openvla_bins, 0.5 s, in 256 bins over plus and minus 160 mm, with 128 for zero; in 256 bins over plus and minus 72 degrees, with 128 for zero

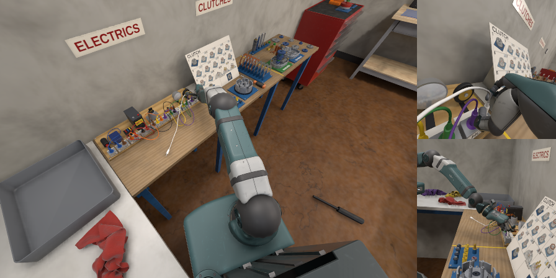R -98 -297 1101, -42 23 88, 22 -92 34, 11, tips 19 28 108, 18 62 108, 6 45 62. Base. Camera 1629, 0 -59 -81

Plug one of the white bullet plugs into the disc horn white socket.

132 130 129 118 143 80 21 127 130 127 127 128 128 128 127 136 128 128 128
